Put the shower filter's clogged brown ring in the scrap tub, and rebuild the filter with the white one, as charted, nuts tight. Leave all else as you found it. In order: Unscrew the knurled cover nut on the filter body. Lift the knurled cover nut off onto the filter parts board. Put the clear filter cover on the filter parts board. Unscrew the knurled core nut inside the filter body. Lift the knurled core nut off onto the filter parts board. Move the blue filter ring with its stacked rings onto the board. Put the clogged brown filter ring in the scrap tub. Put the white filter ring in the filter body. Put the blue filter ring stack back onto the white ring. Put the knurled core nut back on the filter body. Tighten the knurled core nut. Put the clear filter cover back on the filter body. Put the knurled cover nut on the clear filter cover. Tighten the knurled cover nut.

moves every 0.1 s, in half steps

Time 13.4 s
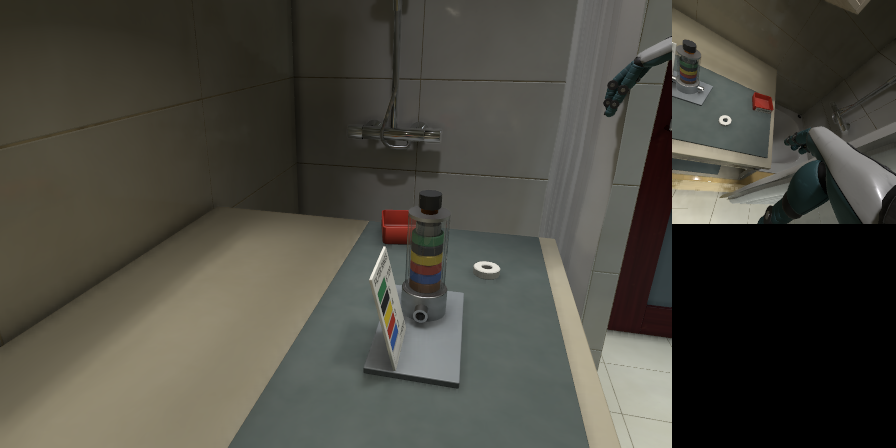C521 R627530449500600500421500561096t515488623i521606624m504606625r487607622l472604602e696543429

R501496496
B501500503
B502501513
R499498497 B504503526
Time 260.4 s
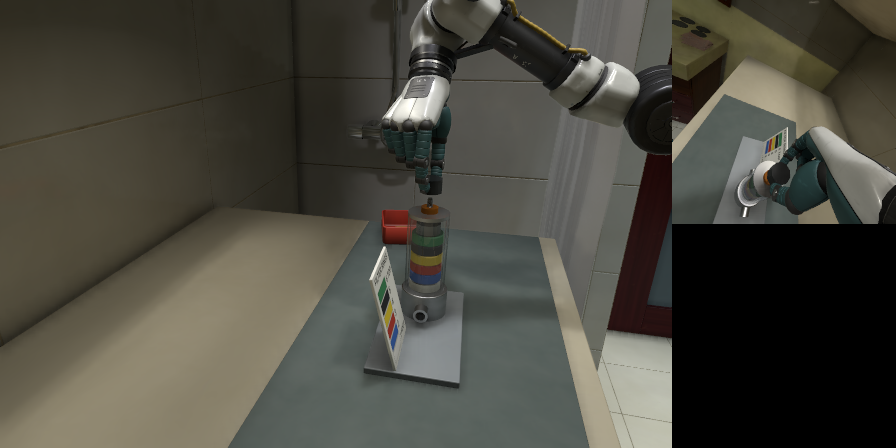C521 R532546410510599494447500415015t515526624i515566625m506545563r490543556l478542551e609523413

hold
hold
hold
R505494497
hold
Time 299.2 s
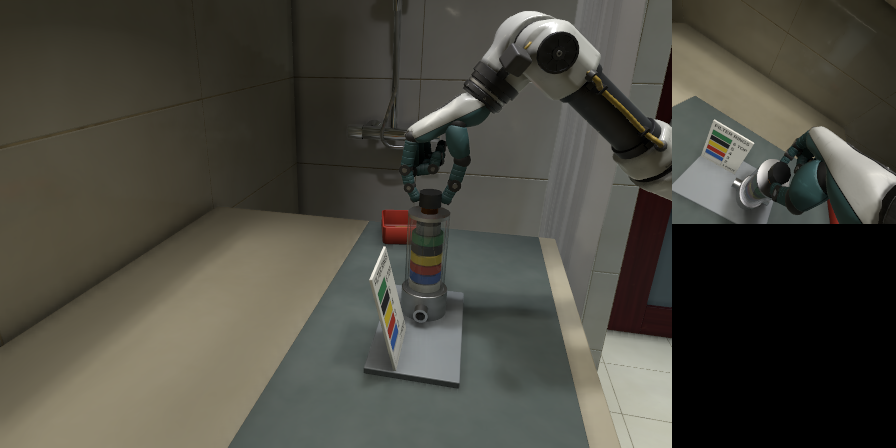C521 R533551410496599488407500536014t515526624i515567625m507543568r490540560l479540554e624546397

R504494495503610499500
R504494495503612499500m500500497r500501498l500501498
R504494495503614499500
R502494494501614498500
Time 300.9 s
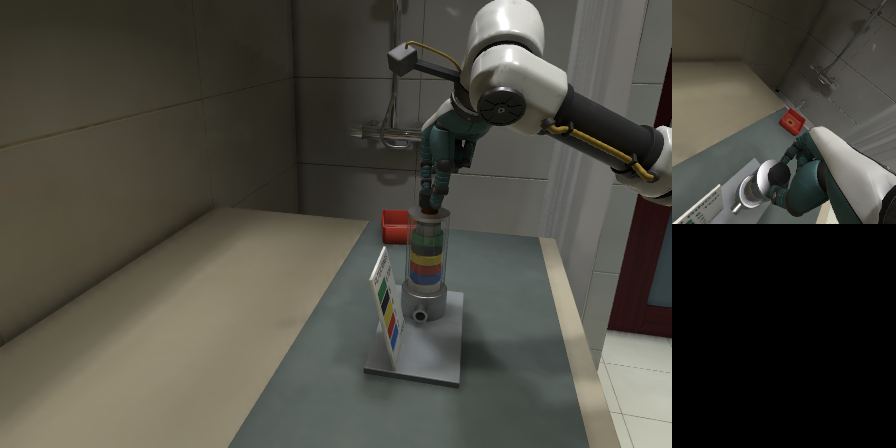C521 R533551409489599497482501598021t514522624i515570625m507545562r490542556l478541551e615538376

R502498501500386500500i500502500m500498507r500499504l500499503
R500498500500386500500m500499508l500499503
R500496500500388500500m500500508r500499506l501499506
R501496498500388500500i500501500m499500505r500499505l500500504
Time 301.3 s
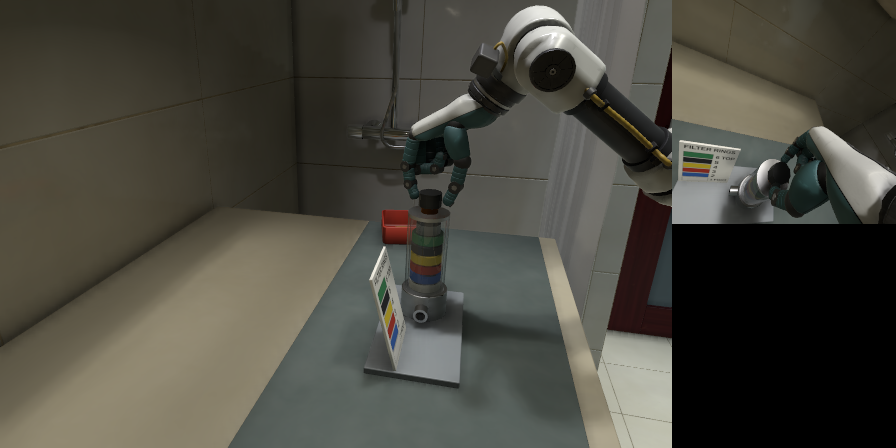C521 R533551410494599490416501554022t514521624i515572625m507544570r490541561l478540554e623546389

R501496498500390500500m499500504r500499505l500500503
R501496498498390499500r500500502l500500502
R499496497498388499500r500500502
R499496497498388499500
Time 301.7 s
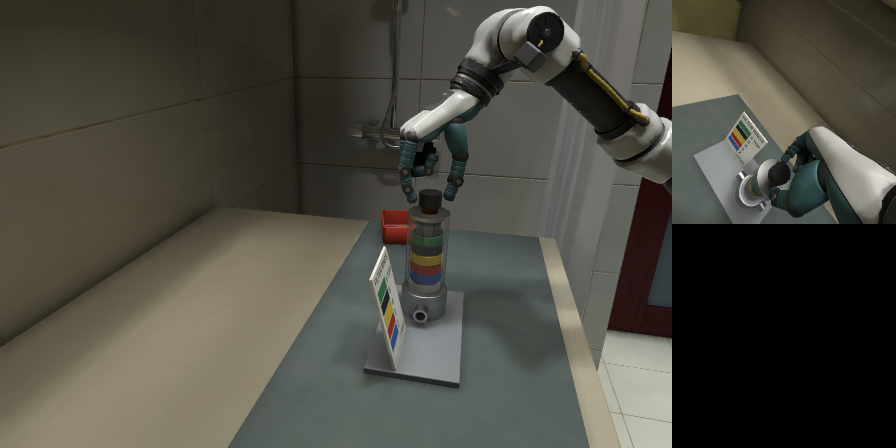C521 R533551409503599490403501476022t514521624i515573625m506543574r490540565l478540558e622541408

R501496498498390499500l501500501
R501496496498392499500
R501496496498418499500l500499501
R504494495497458501500
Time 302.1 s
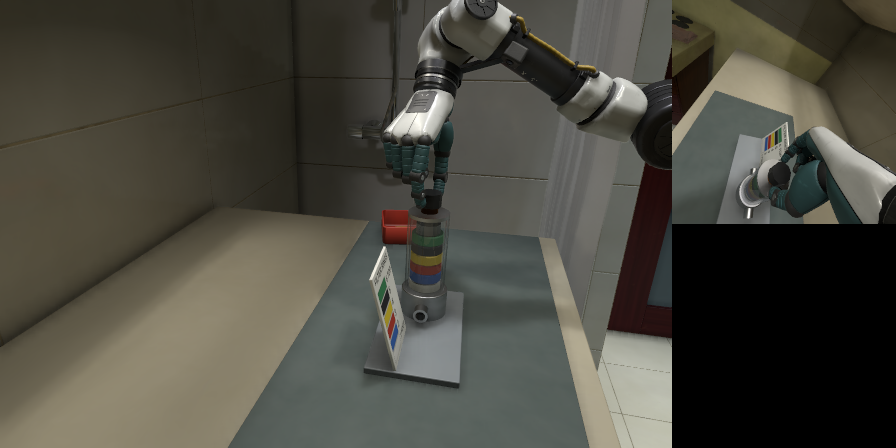C521 R532551409510599494444501417022t514521624i515573625m506543574r490540566l479539559e611527412

hold
hold
hold
hold
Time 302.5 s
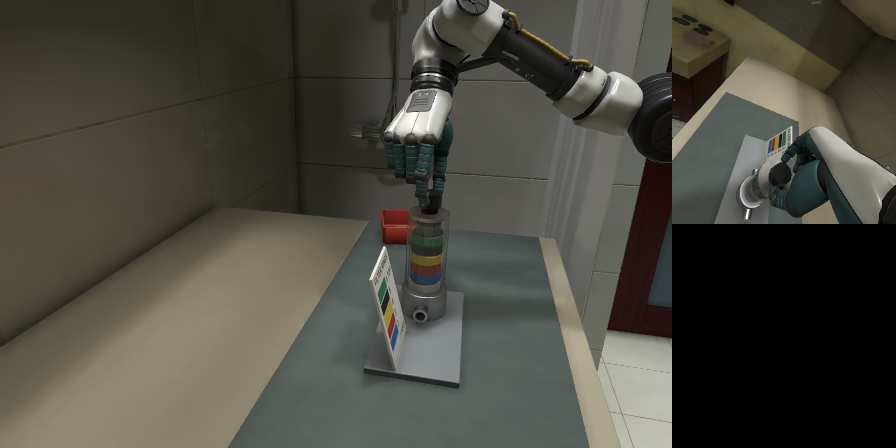C521 R533551409510599494448500414022t514521624i515573625m506543574r490540566l478539560e611526412

Rt501505500i500495500
R501496498
hold
R503496499t500504500i500495500
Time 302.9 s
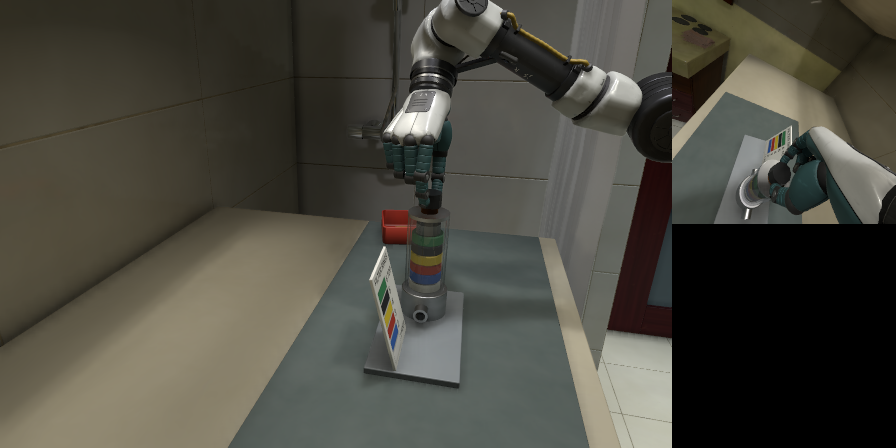C521 R533551409510599494448500415016t515525624i515569625m506543574r490540566l478539560e610525412

R503496499500502500500t500504500i500495500
R503496497500508500500t500499500i500499500
R503498499500540500500t500503499i500496499r500500499l501500499
R504498499501576498500t501508498i501492498m500500497r500500497l501501498
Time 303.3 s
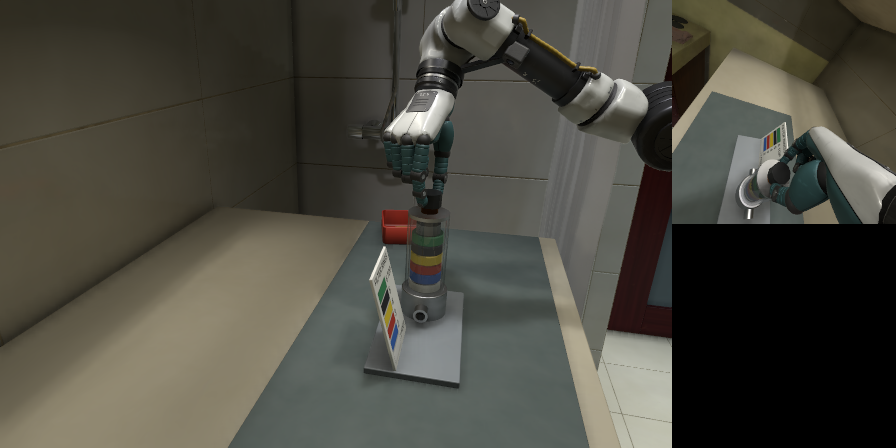C521 R532551409509599492432500427015t515526624i515568625m506543574r490540566l479539559e613529413

R507498498500598500500t501512497i501489497l501501497
R505496497502610501500t501510498m500500497r500500497
R505496497500614500500i501488497m500500497r500500497l501500498
R503496497500610500500t502509498m500500497r500500497l500500498
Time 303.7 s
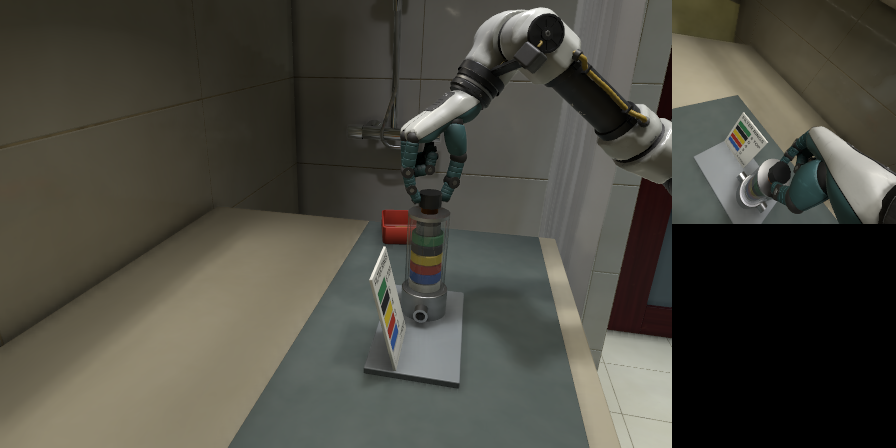C521 R533551409501599487400500497013t514528624i515567625m506544570r490540562l479540556e623542407

R503496497502610501500m500500497r500500497l500500498
R503496497503608499500t502510498m500500497r500500497l500500498
R504496495501610498500
R504496495501612498500m500500497r500501497l500501498
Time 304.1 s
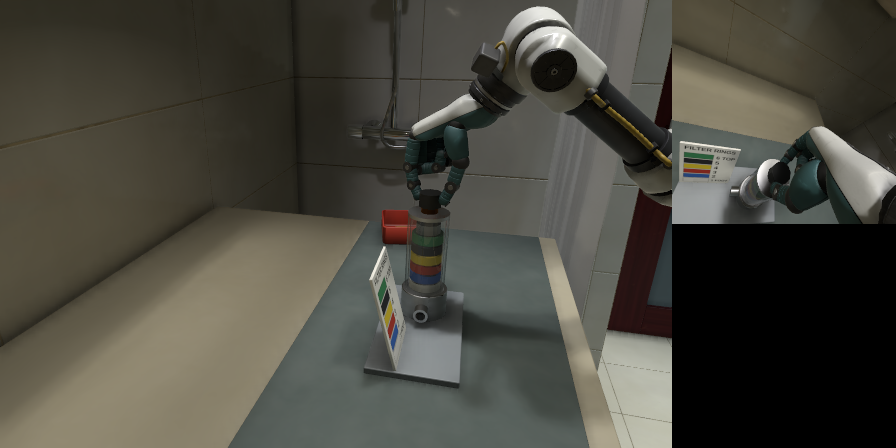C521 R533551409492599490428501570013t515527624i515566625m506544566r490540559l479540554e622546387

R504496495503612499500
R502496494503614499500m500500497l500501498
R502496494501614498500
R502496494501610498500i502490497m500501498r499501499l500501499
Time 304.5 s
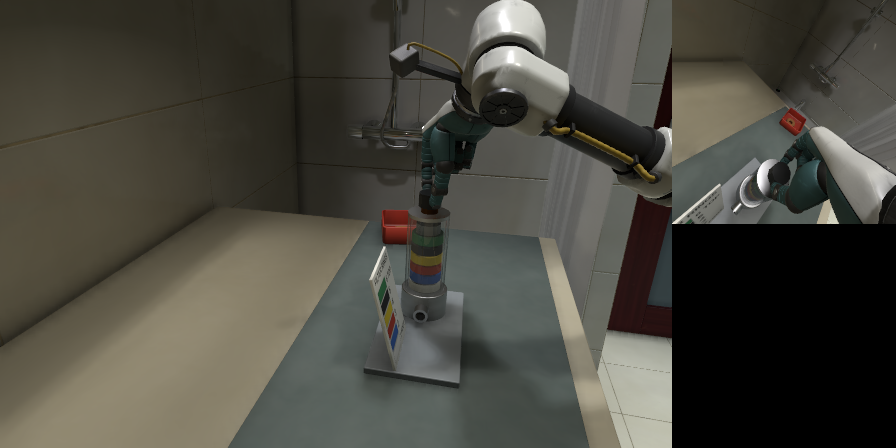C521 R533551409488599499502501600013t515527624i515566625m506544563r490541557l478541552e613537376

R501496496503590499500
R503496497502548501500
R503494499500514500500m500501500r500502499
hold
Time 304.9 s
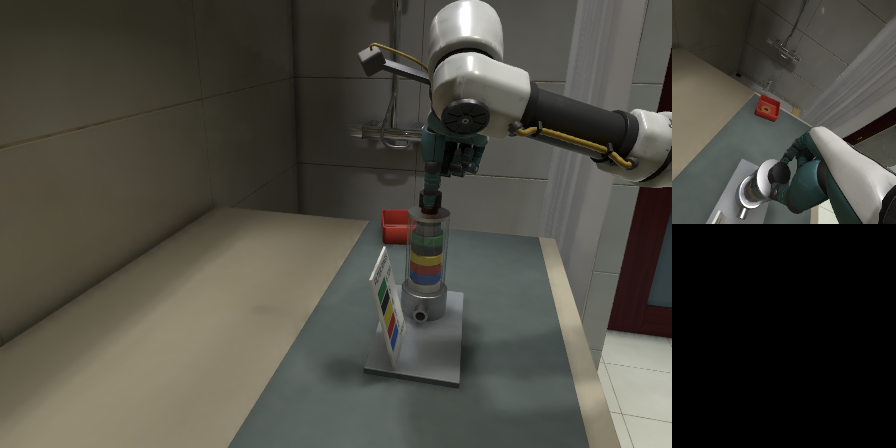C521 R533551409489599504533500594014t514527624i515566625m506545562r490543556l478542551e606527375

hold
Rt501506499i500495499r500499500
R503496499500492500500t500501500i500499500
R503496499499456502500t500498500i500502500
R503496499499416502500t500496500i500504500
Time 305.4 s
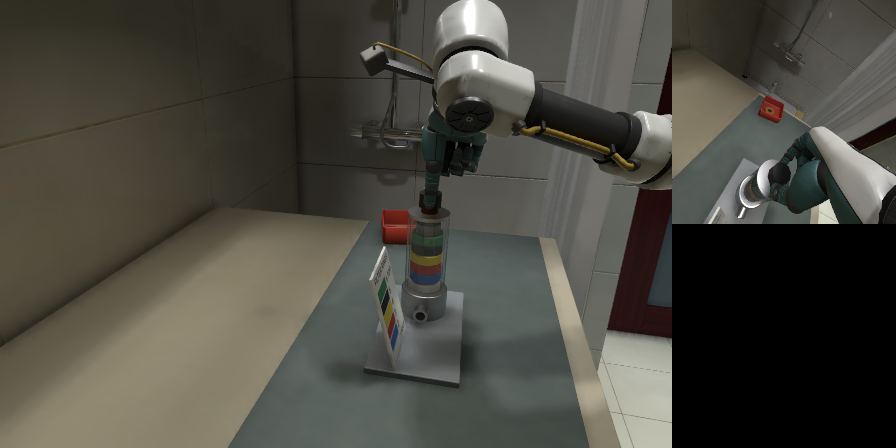C521 R533551409488599502521500598016t514526625i515568625m506545563r490542556l478542551e608530375

R504496501500392500500t500496500i500504500
R502498501500386500500
R502498501502386501500t500497500m500499502r500499502l500499501
R500496500502386501500t501498500i500501500m500499505r500499504l501498503
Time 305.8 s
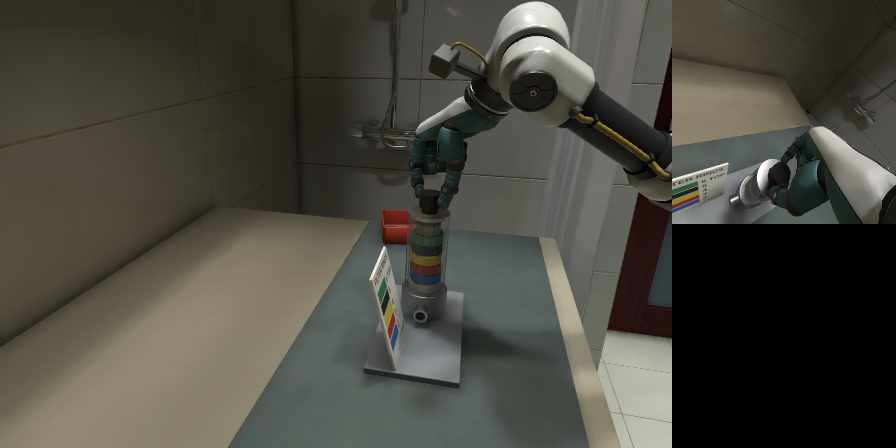C521 R533551409490599493444501583021t514522625i515571625m506545563r490542556l478541552e620543381

R500496500500388500500i500501500m500500506l501497504
R499496497500390500500i500501500m500500506r500499507l501499505
R501498498500392500500i500501500m500500506
R501496498498390499500m500500502l500500503
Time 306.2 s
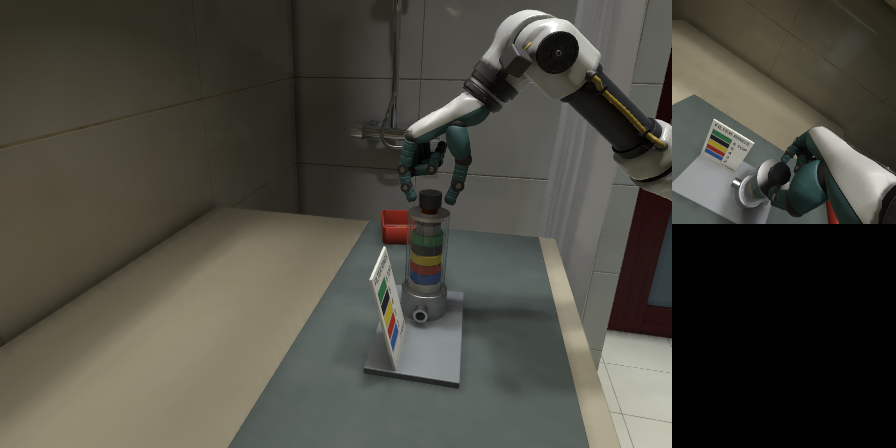C521 R533551409498599489401500517023t515521625i515573625m506544570r490540563l479539557e624545399

R501496498498388499500m500500502r500500502
R499496497498386499500m500500502l500500502
R501496498498390499500m500500502r500500501
R501494496498394499500m500500502
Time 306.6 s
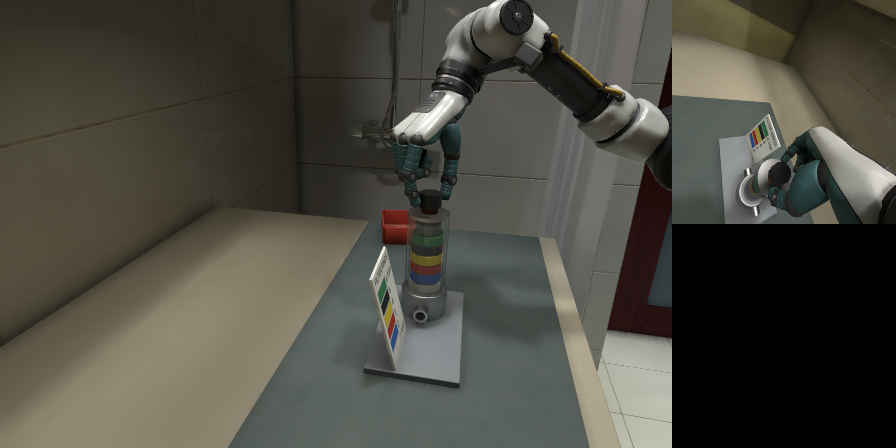C521 R533551409507599492421501439023t515521625i515573625m506544573r490540565l478539559e617534413

R501494496498420499500
R502494494497460501500
R505496497
R506496500500498500500
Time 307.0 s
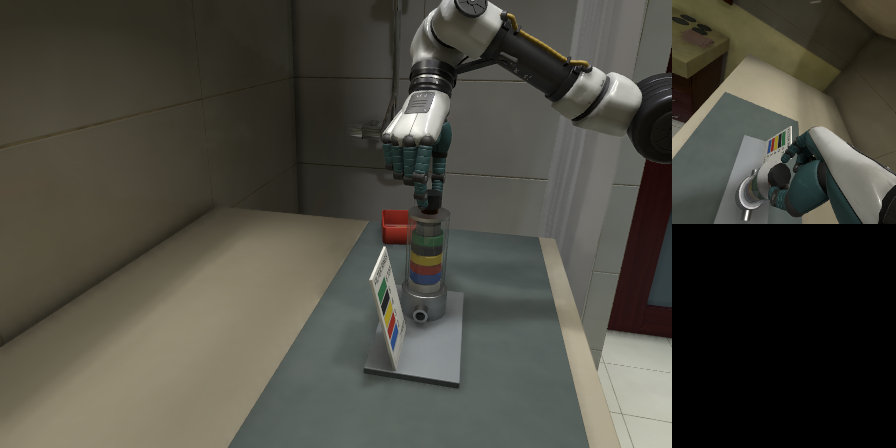C521 R532551409510599494448500415023t515521625i515573625m506544574r490540566l478539559e611526412

hold
hold
Rt500505500i500495500
R501496498
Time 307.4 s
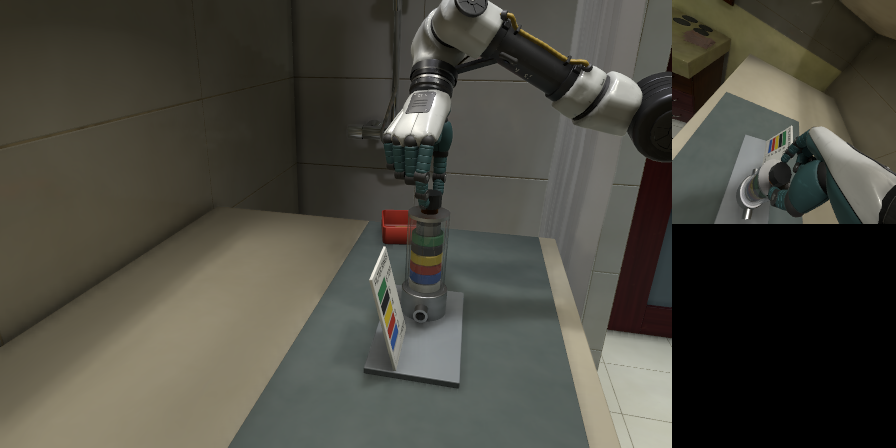C521 R533551409510599494448500414022t515521625i515573625m506544574r490540566l478539559e610525412

R503496499500502500500t500505500
R503496499t500505500i500495500
Rt500502500i500495500
R503496497502508501500t500503499i500496499
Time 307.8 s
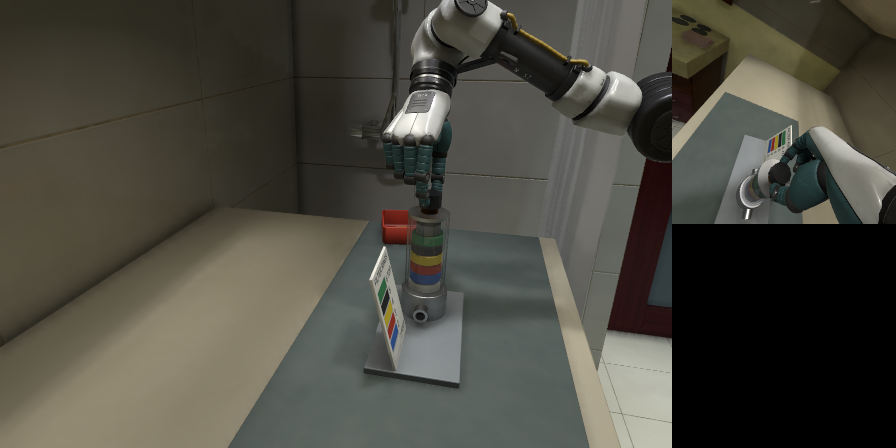C521 R533551409510599493448500415016t515526625i515569626m506544574r490540566l478539559e610525412

R503496499502540501500t501507498i501492498m500500498r500500498l501500498
R504498499500576500500t501512497i501489497m500500497r500500497
R506496500500598500500l501500497
R504496499500610500500t501512497i501489497m500500497r500500497
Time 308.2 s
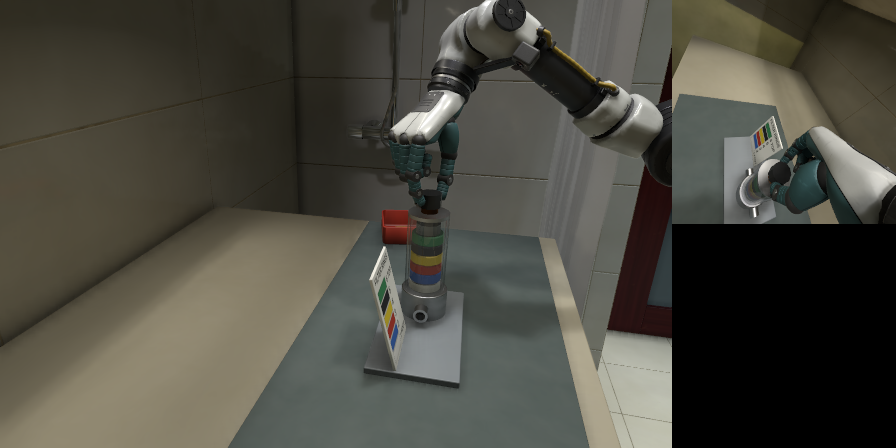C521 R533551409506599490414500449014t515527624i515568625m506544571r490540563l479539557e620536413

R503496497500610500500i502488497m500500497r500500497l501500498
R503496497500612500500m500500497l500500498
R503496497500610500500m500500497r500500497l500500498
R503496497502610501500
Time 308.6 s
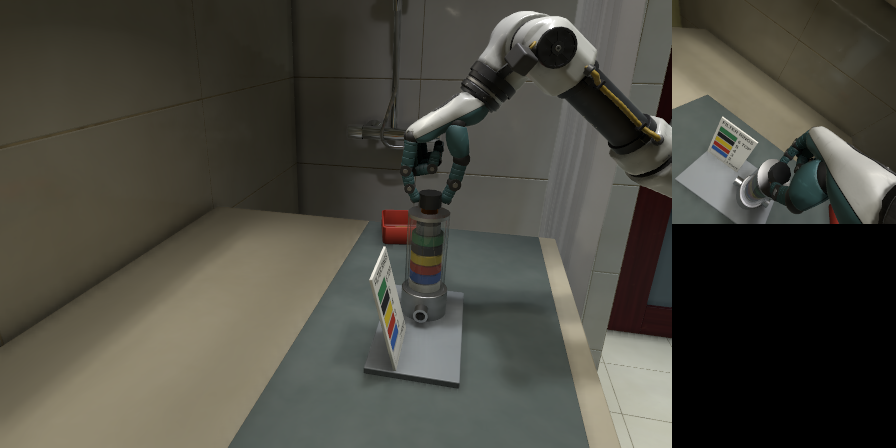C521 R533551409497599488403500526014t515527624i516567625m506544568r490540560l479539555e624546397

R503496497503610499500m500500497r500501497l500501498
R503496497501610498500
R504496495501612498500m500500497l500501498
R504496495501614498500i501489497m500501498r499501498l500501498
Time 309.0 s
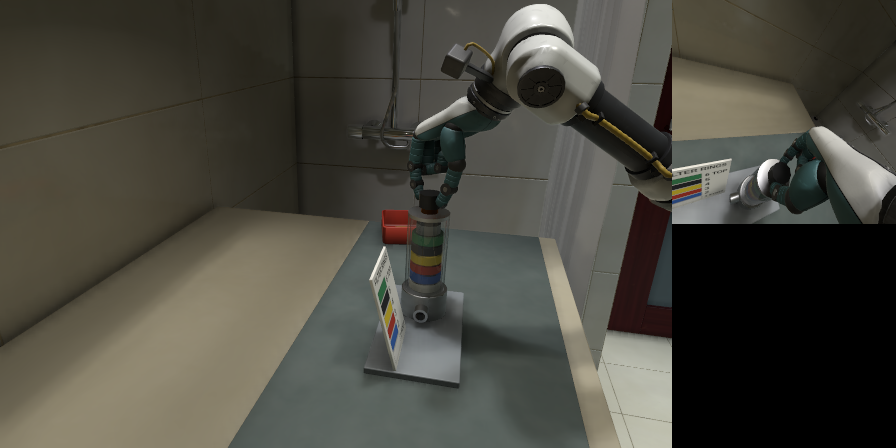C521 R533551409489599493452501588014t515527624i516567625m506544565r490541558l479540553e619543379

R502496494501614498500
R501496496501612498500
R503496497503590499500m500500499r500502499l500501499
R503494497503548499500
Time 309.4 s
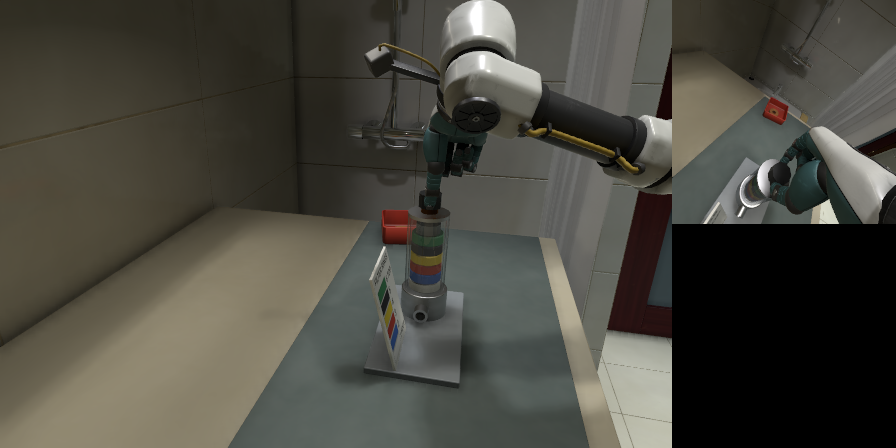C521 R533551409489599503527500596015t515526624i515567625m506545563r490542556l478541551e607529375

Rt501510498i501491498
Rt501508498i501493498
Rt500506499i500495499m500500501l501500501
R503496499t500505499i500496499m500500502r500500502l501499502
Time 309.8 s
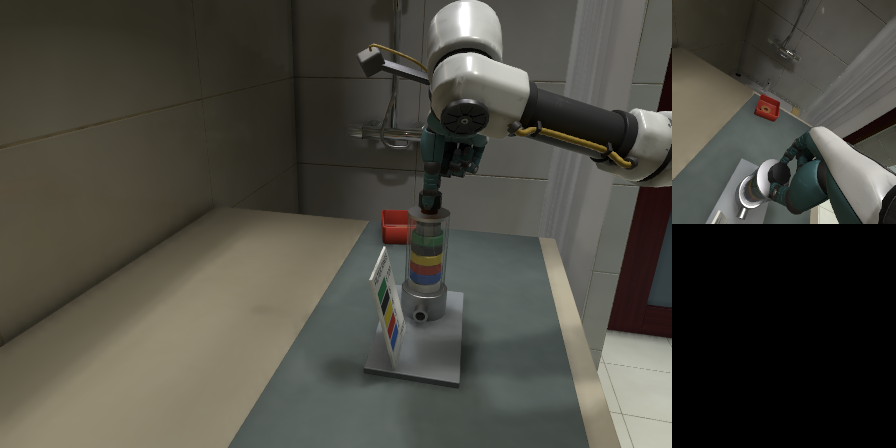C521 R533551409489599504533500594015t515526624i515567625m506545563r490543556l478542551e606527375

Rt500504499i500497499r500499502
Rt500502500i500498500m500499500r500499500l499500500
R503496499499494502500t500499500i500501500m500500498r500500498l500500499
R503496499499460502500t500497500i500503500
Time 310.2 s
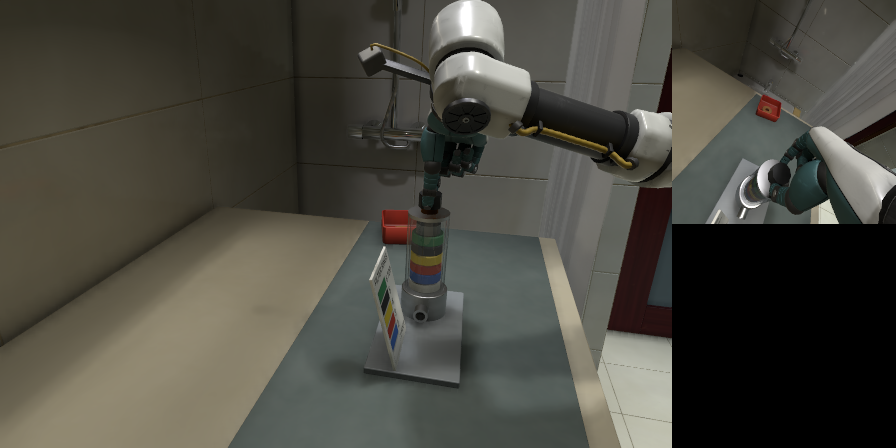C521 R533551409488599503528500596017t515524625i515568625m506545563r490542556l478542551e607528375

R503498499500418500500t500496500i500504500r500501499l500501499
R504498499500394500500
R504496501500388500500m500499505r500498503l501498502
R502496501500386500500m500499509r500498506l501498503
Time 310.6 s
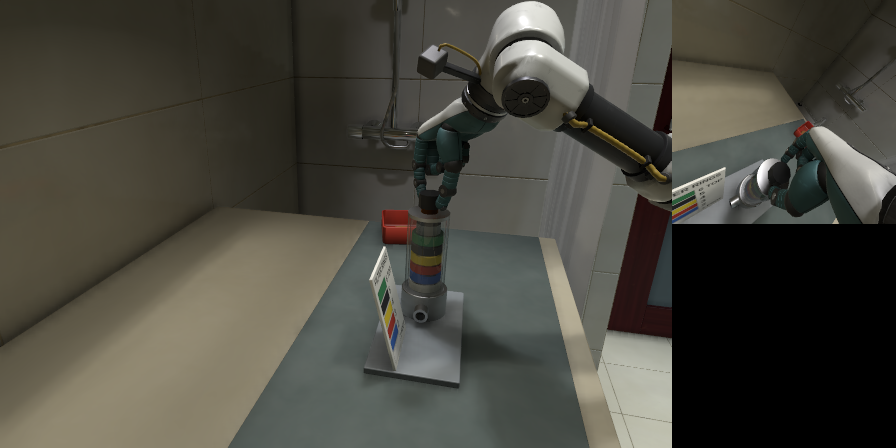C521 R533551409490599494454501589022t515521624i515572625m506544564r490542557l478541552e617541378

R500496500502388501500i500501500m500499509r500499505l501498506
R500496500502388501500m500500506r500499503l500499503
R498496499500390500500r500501504
R499496497498390499500m500500502l500500502
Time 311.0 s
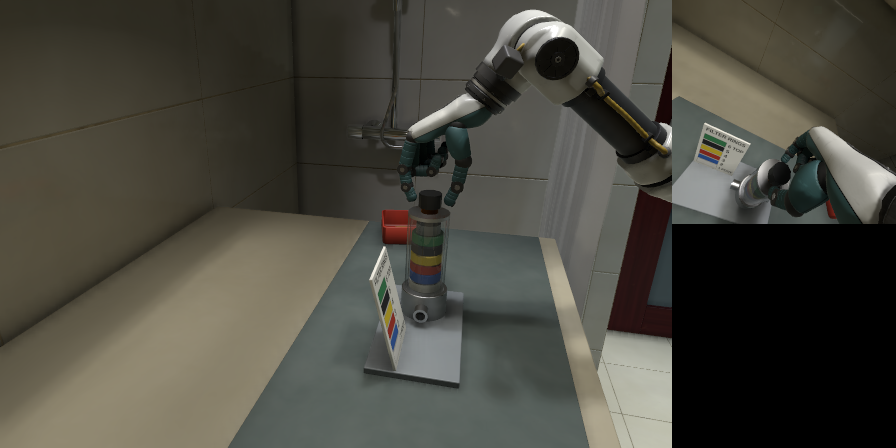C521 R533551409497599489404501528022t515521625i515573625m506544572r490541563l478539556e624546393

R501496498498390499500m500500502r500501503
R501496498498390499500r500500502
R501496498498388499500l500500502
R501494498498390499500r500499501
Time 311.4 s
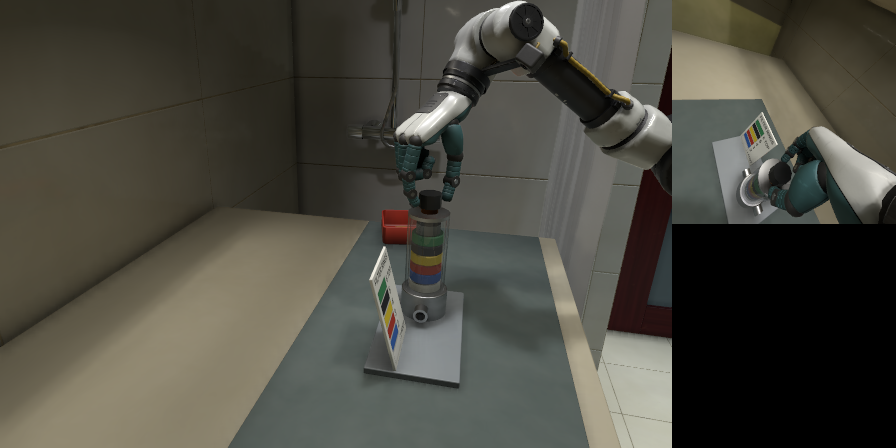C521 R533551409507599491414501450022t515521625i515573625m507543574r490541565l478540558e621538411

R501494498497394501500
R501494496497414501500r500499501l501500501
R501494496497454501500
R503496497500486500500
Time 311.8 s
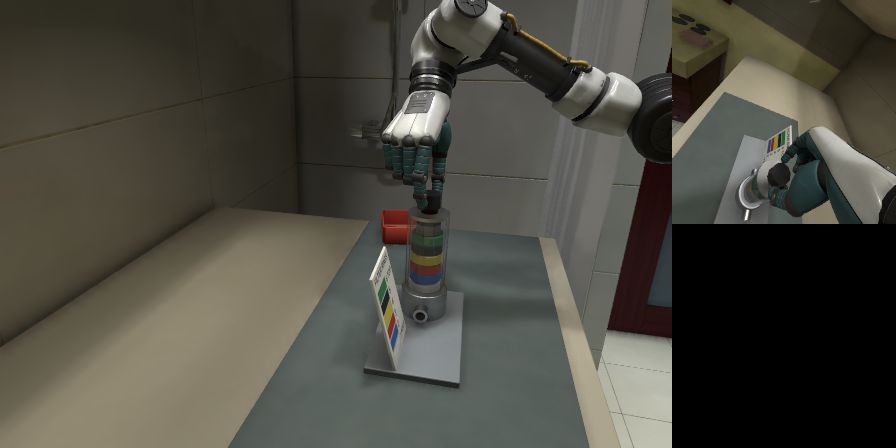C521 R532551409510599493448500415022t515521625i515573625m507543574r490540566l479540559e611526412

hold
hold
R503496499t500505500i500495500
hold
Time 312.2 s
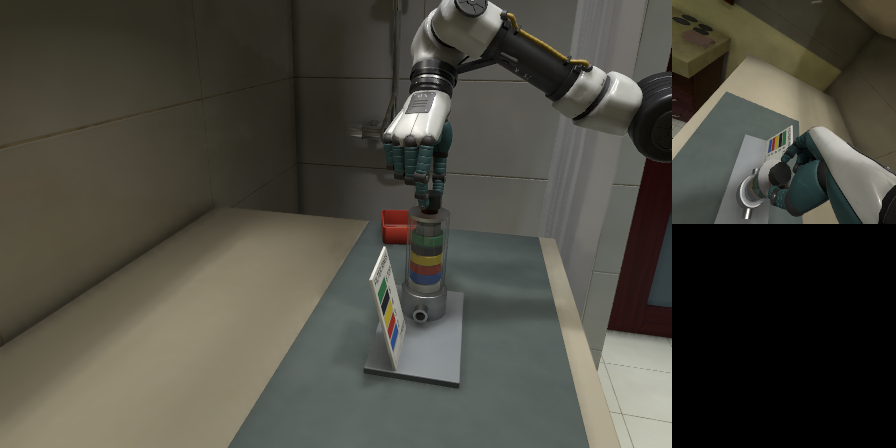C521 R533551409510599494448500414019t515523625i515571625m507543574r490540566l479540559e610525412

R501496498500502500500t500505500i500495500
Rt500505500i500495500
Rt499500500i500494500
R503496499500506500500t500503499i501497499
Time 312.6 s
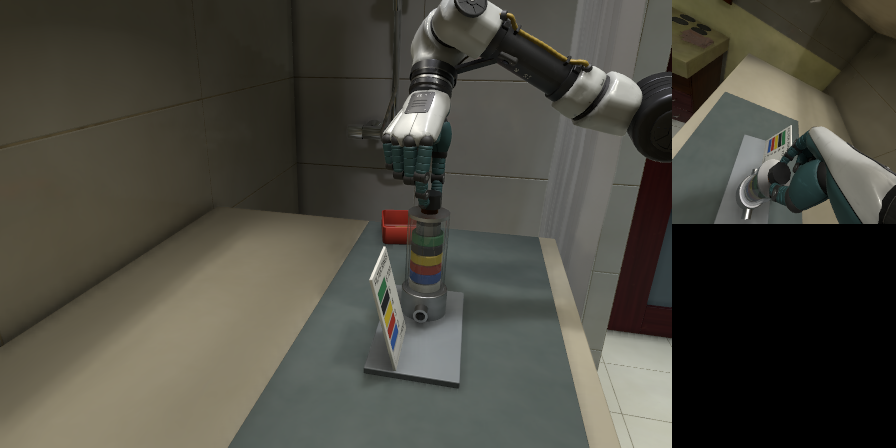C521 R532551409510599493447500415016t515525625i515568626m507543574r490540566l479540559e610525412

R504498499500540500500t500507498i501493498m500500499r500500498l500500499
R504498499502578501500t501512497i502490497m500500497r500500497l500500497
R506496500502600501500t501512497i501489497
R505496497500610500500m500500497r500500497
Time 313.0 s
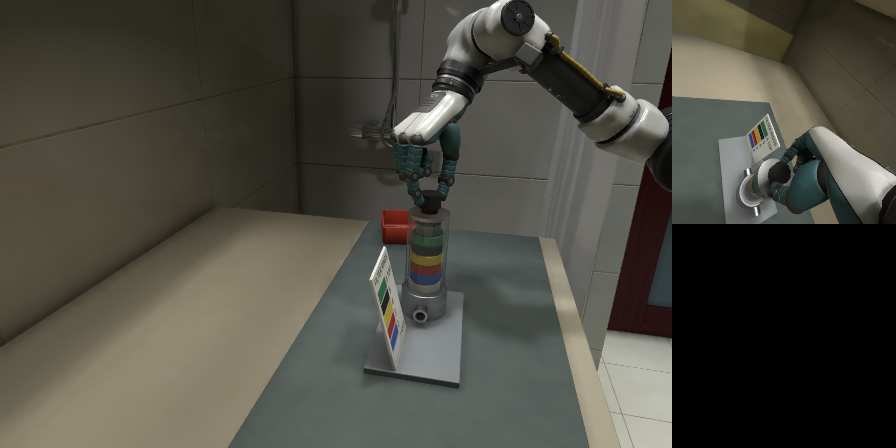C521 R533551410505599490410500457013t514527624i515567625m507543571r490540564l479540557e619536413

R505496497500612500500t502510498m500500497r500500497l501501498
R505496497500610500500m500500497l501501498
R505496497500610500500m500500497r500500497l501501498
R503496497500610500500m500500497r500500497l500500498
